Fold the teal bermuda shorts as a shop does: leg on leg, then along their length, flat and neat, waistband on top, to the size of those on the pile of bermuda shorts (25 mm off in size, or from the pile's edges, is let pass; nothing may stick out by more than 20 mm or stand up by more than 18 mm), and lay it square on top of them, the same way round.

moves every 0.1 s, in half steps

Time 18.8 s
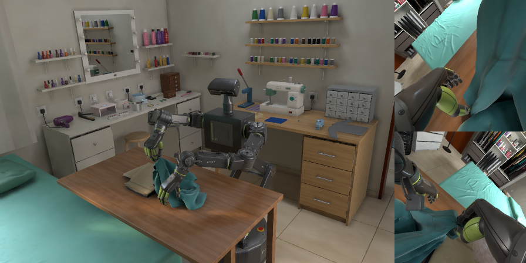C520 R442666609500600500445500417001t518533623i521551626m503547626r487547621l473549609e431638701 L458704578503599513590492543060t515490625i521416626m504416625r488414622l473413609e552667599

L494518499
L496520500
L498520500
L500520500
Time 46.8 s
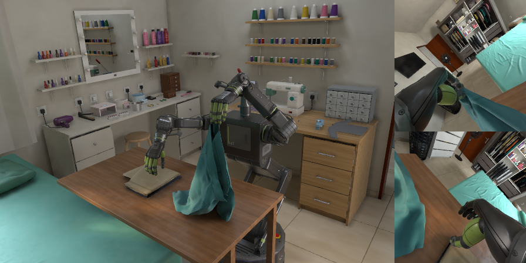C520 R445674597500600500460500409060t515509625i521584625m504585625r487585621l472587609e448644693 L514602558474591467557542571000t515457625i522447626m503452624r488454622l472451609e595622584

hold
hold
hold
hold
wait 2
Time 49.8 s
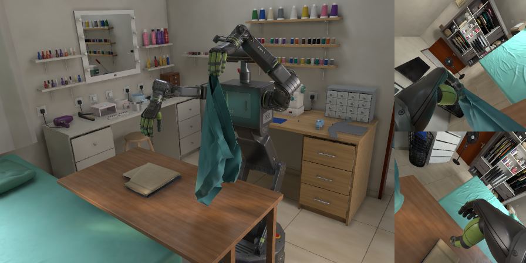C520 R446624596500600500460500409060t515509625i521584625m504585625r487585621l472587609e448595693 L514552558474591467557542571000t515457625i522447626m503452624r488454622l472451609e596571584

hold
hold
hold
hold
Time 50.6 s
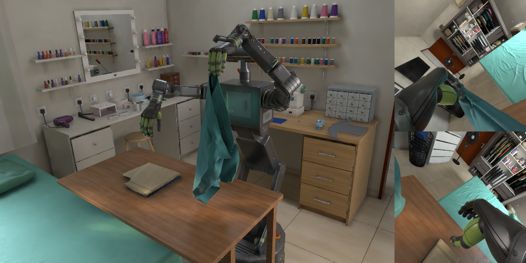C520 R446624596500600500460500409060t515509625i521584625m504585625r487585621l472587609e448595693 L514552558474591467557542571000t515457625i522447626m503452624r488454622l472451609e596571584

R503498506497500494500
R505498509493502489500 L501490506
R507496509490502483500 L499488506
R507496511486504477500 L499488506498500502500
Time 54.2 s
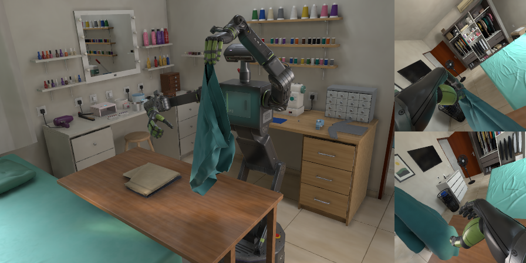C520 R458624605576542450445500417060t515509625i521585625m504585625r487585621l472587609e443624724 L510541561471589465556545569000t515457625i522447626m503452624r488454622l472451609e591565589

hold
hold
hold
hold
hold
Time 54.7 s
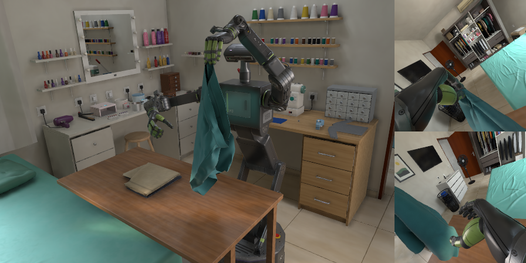C520 R458624605576542450445500417060t515509625i521584625m504585625r487585621l472587609e443624724 L510541561471589465556545569000t515457625i522447626m503452624r488454622l472451609e591565589

hold
hold
hold
hold
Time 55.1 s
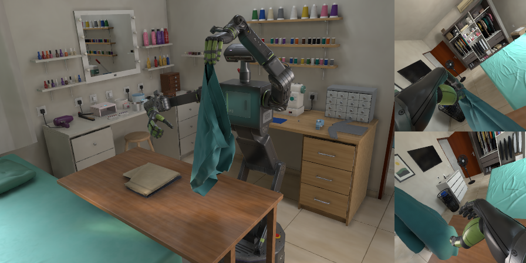C520 R458624605576542450445500417060t515509625i521584625m504585625r487585621l472587609e443624724 L510541561471589465556545569000t515457625i522447626m503452624r488454622l472451609e591565589

hold
hold
hold
hold
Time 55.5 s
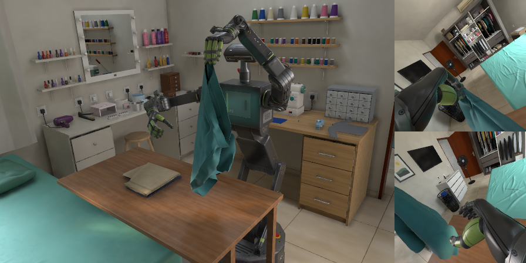C520 R458624605576542450445500417060t515509625i521584625m504585625r487585621l472587609e443624724 L510541561471589465556545569000t515457625i522447626m503452624r488454622l472451609e591565589

hold
hold
hold
hold
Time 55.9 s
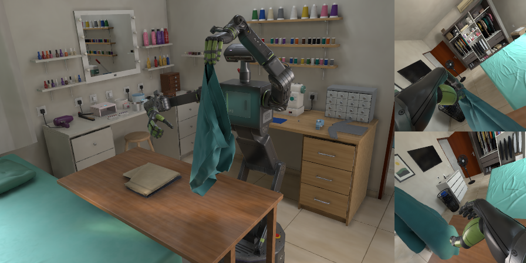C520 R458624605576542450445500417060t515509625i521584625m504585625r487585621l472587609e443624724 L510541561471589465556545569000t515457625i522447626m503452624r488454622l472451609e591565589

hold
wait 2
L504496502498502500500
L504498504496506500500
L504498504496512500500
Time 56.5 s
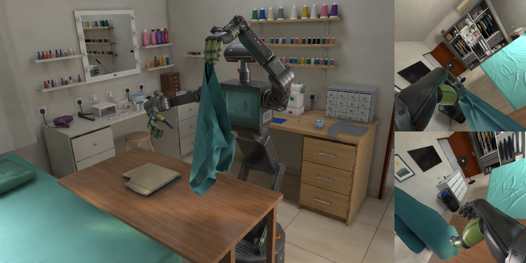C520 R458624606576542450445500417060t515509625i521584625m504585625r487585621l472587609e443624724 L510541562471589464558546568000t515457625i522447626m503452624r488454622l472451609e591565588

L505498507494518499500
L507498509492524499500
L507500509492528497500
L505500509490532497500
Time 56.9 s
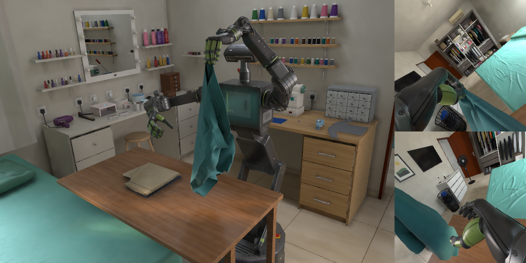C520 R458624605576542450445500417060t515509625i521584625m504585625r487585621l472587609e443624724 L510542563467588465568548555000t515457624i522447626m503452624r488454622l472451609e594568586

L505500509488534497500
L505500509490534499500e515518487
L505500511490534499500
L507500511488534497500
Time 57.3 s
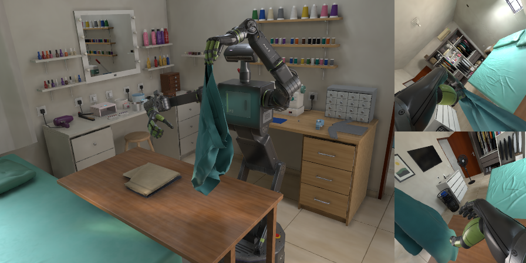C520 R458624605576542450445500417060t515509625i521585625m504585625r487585621l472587609e443623724 L510543565460586468581550532000t514457624i522447626m503452624r488454622l472451609e597572583

L505500511488534497500
L505500509490532497500
L505502509490532497500
L505500511490534497500
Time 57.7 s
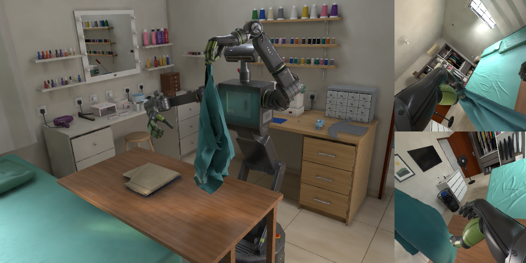C520 R458624605576542450445500417060t515509625i521584625m504585625r487585621l472587609e443624724 L510544566455585471587549507000t514457624i522447626m503452624r488454622l472451609e597575582

L505500511490534497500
L503500510488534497500
L503500510488534497500
L505500511490534497500
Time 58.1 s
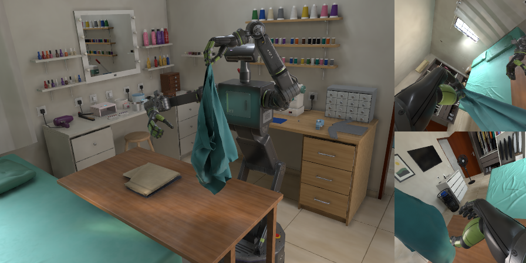C520 R458624605576542450445500417060t515509625i521584625m504585625r487585621l472587609e443624724 L511544568451584476587546482000t514457624i522447626m503452624r488454622l472451609e595577581

L505500509490534497500
L505500509488534497500
L503500510488534497500
L503500510488532497500
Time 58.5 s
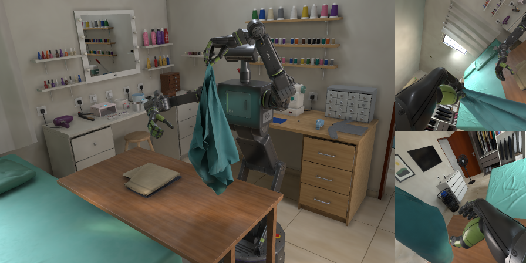C520 R458624605575542450445500417060t515509625i521584625m504585625r487585621l472587609e443624724 L511545570448584483580541457000t514456624i522447626m503452624r488454622l472451609e591576582

L503500510488532497500
L505500511490534497500
L505500511490534497500
L503500510488532497500
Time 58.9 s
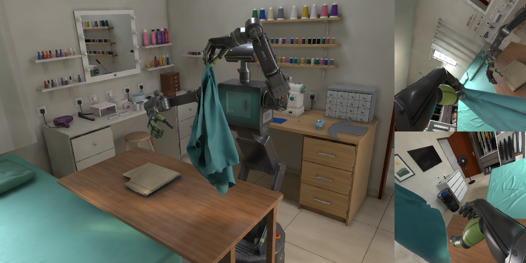C520 R458624605575542450445500417060t515509625i521584625m504585625r487585621l472587609e443624724 L511546572447584490568535436000t514456624i522447626m503452624r488454622l472451609e585572586

L503500508488530497500
L503500508492526497500
L503500508494520497500
L505500507494514499500
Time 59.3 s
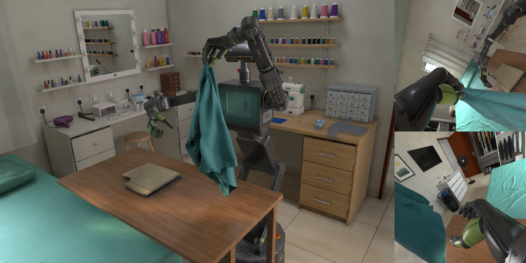C520 R458624606576542450445500417060t515509625i521584625m504585625r487585621l472587609e443624724 L511546573447585495555529422000t514456624i522447626m503452624r488454622l472451609e580565592

L505500507496508500500
L506500503498504500500
hold
hold
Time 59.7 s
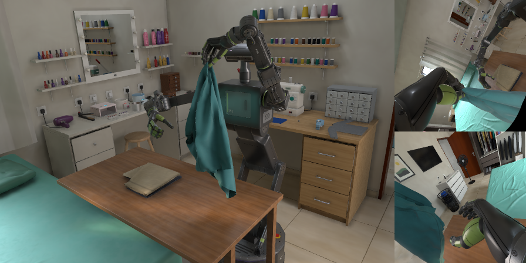C520 R458624605576542450445500417060t515509625i521584625m504585625r487585621l472587609e443623724 L511546573447585495552528419000t514456624i522447626m503452624r488454622l472451609e578563594

hold
hold
hold
L506500503
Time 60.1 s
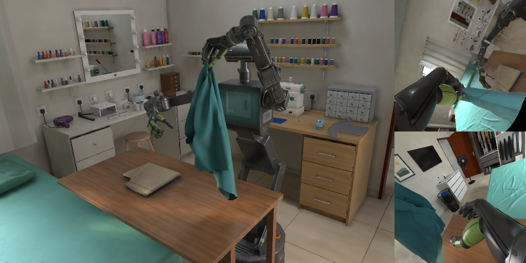C520 R458624605576542450445500417060t515509625i521584625m504585625r487585621l472587609e443624724 L511546573447585495552528419000t514456624i522447626m503452624r488454622l472451609e578563594

hold
hold
hold
hold
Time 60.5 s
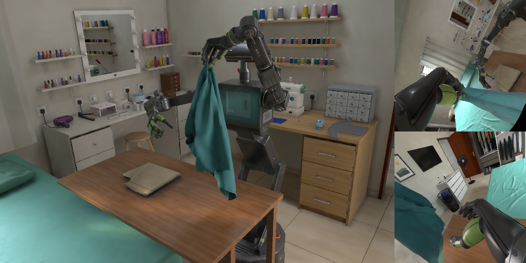C520 R458624605576542450445500417060t515509625i521584625m504585625r487585621l472587609e443624724 L511546573447585495552528419000t514456624i522447626m503452624r488454622l472451609e579563594

hold
hold
hold
hold
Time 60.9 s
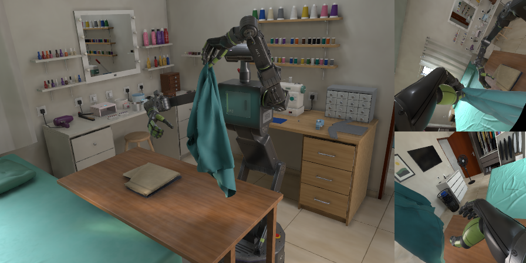C520 R458624605576542450445500417060t515509625i521584625m504585625r487585621l472587609e443624724 L511546573447585495552528419000t514456624i522447626m503452624r488454622l472451609e579563594

hold
hold
hold
hold
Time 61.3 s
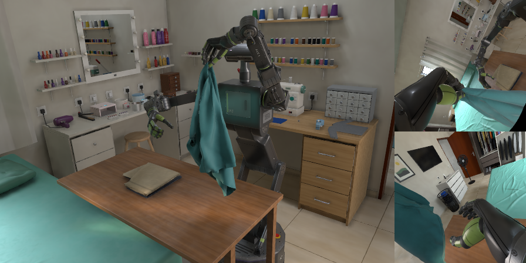C520 R458624605576542450445500417060t515509625i521584625m504585625r487585621l472587609e443624724 L511546573447585495552528419000t514456624i522447626m503452624r488454622l472451609e579563594

hold
hold
hold
hold
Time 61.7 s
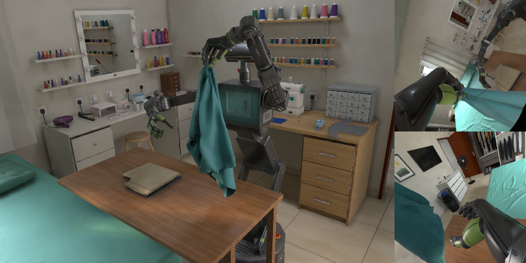C520 R458624605576542450445500417060t515509625i521584625m504585625r487585621l472587609e443624724 L511546573447585495552528419000t514456624i522447626m503452624r488454622l472451609e579563594

hold
hold
hold
hold
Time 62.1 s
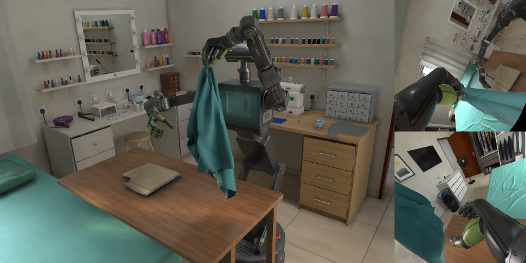C520 R458624605576542450445500417060t515509625i521585625m504585625r487585621l472587609e443624724 L511546573447585495552528419000t514456624i522447626m503452624r488454622l472451609e579563594

hold
hold
hold
hold
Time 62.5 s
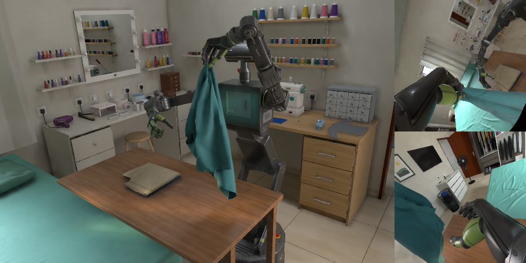C520 R458624605576542450445500417060t515509625i521584625m504585625r487585621l472587609e443624724 L511546573447585495552528419000t514456624i522447626m503452624r488454622l472451609e579563594

hold
hold
hold
hold
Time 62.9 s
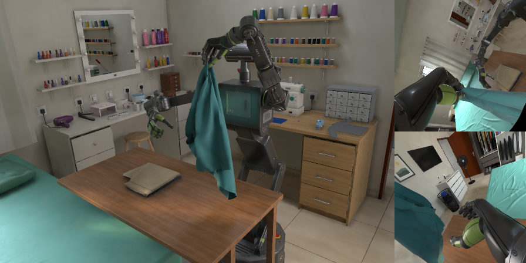C520 R458624605576542450445500417060t515509625i521584625m504585625r487585621l472587609e443624724 L511546573447585495552528419000t514456624i522447626m503452624r488454622l472451609e579563594

hold
hold
hold
hold
